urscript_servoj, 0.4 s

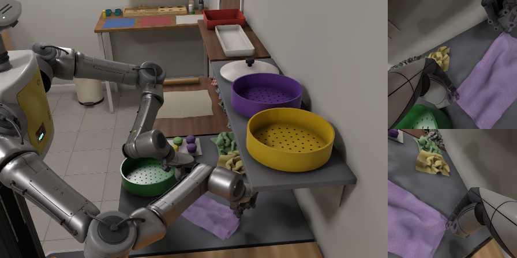R joints 51 46 -57 90 66 -50 3, 724 -176 51, 0 0 -100, 69 73 0, 0, tips 17 43 133, 18 58 134, 7 48 67, -12 47 60. L joints 72 24 -93 111 38 -99 131, 565 -17 50, 0 0 -100, -91 -42 0, 0, tips 17 -43 134, 18 -58 135, 7 -48 68, -11 -46 60. Torso joints 736. Base. Camera 524 -1027 919, 6 84 -54, 100 -9 -3
servoj([0.8936, 0.8026, -0.9900, 1.5740, 1.1442, -0.8743, 0.0512]) # right
rq_move(255) # right
set_thumb([0.017, 0.043, 0.133]) # right
set_index([0.018, 0.058, 0.134]) # right
set_middle([0.007, 0.048, 0.067]) # right
set_ring([-0.012, 0.047, 0.060]) # right
servoj([1.2480, 0.4274, -1.6276, 1.9417, 0.6691, -1.7332, 2.2844]) # left
rq_move(255) # left
set_thumb([0.017, -0.043, 0.134]) # left
set_index([0.018, -0.058, 0.135]) # left
set_middle([0.007, -0.048, 0.068]) # left
set_ring([-0.011, -0.046, 0.060]) # left
set_torso([0.736])
set_base([0.000, 0.000, 0.0000])

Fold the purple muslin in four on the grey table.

servoj([0.9168, 0.7341, -1.0054, 1.4790, 1.1395, -0.8562, 0.0244]) # right
rq_move(254) # right
set_thumb([0.018, 0.054, 0.130]) # right
set_index([0.020, 0.047, 0.130]) # right
set_middle([0.007, 0.048, 0.068]) # right
servoj([1.2424, 0.4618, -1.6547, 1.9076, 0.6488, -1.6671, 2.2645]) # left
set_thumb([0.018, -0.056, 0.129]) # left
set_index([0.019, -0.046, 0.130]) # left
set_ring([-0.011, -0.045, 0.061]) # left
